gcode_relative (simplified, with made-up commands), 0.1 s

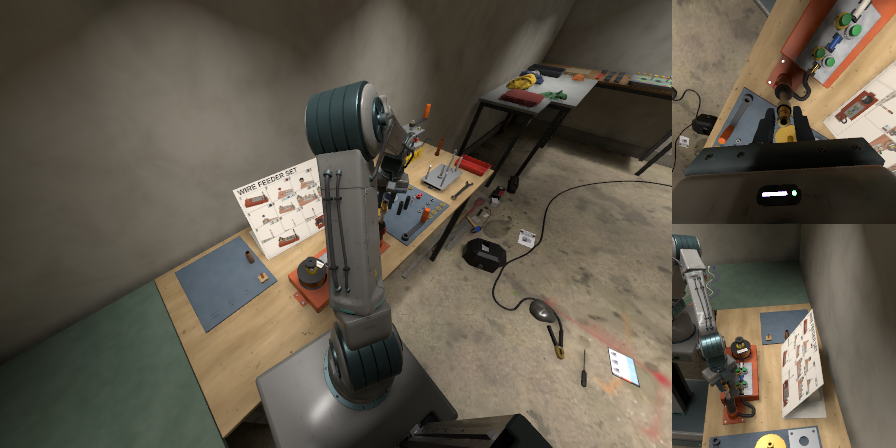R 393 -351 234, 0 0 -100, 63 78 0, 26. Base. Camera -9 107 765, 57 -36 -73, -54 -84 0

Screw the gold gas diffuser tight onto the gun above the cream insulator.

G91 G1 X0.2 Y0.0 Z-0.5 A0.0 B0.0 C7.9 S25.7
